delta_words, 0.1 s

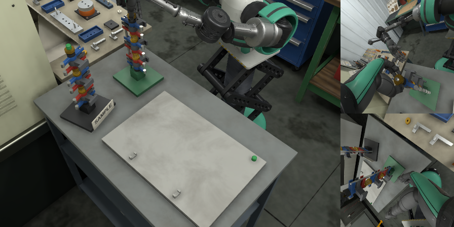R -140 832 1261, 51 17 -84, -42 90 -8, 96, tips 15 -12 123, 21 106 124, 4 106 125, -13 107 122, -28 104 102. L -152 742 1090, 0 100 0, 8 0 -100, 28, tips 15 -25 124, 24 -68 125, 5 -68 126, -10 -43 55, -22 -42 51. Base. Camera 1079, -1 77 63, 100 1 0

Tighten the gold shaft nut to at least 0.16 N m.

R right 0t500500500r500500500l500500500 L left 1 away 1 ccw 17 open 2t500500499i500498500m500497500r500500500l500500500 B500500500
